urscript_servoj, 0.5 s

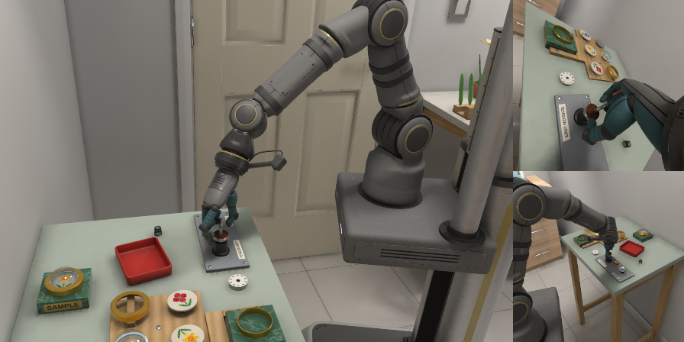R joints -28 17 1 112 48 27 -70, 423 280 871, -3 2 -100, 50 86 0, 24, tips 14 14 91, 13 64 92, 5 36 62. Torso joints 468. Base. Camera 314 1001 1368, 6 -89 -45, -100 -8 4
servoj([-0.4900, 0.2995, 0.0098, 1.9589, 0.8448, 0.4640, -1.2248])
rq_move(180)
set_thumb([0.014, 0.014, 0.091])
set_index([0.013, 0.064, 0.092])
set_middle([0.005, 0.036, 0.062])
set_torso([0.468])
set_base([0.000, 0.000, 0.0000])

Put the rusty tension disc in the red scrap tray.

servoj([-0.4754, 0.3171, 0.0253, 1.9664, 0.8755, 0.4457, -1.2627])
rq_move(185)
set_thumb([0.014, 0.017, 0.090])
set_index([0.014, 0.062, 0.092])
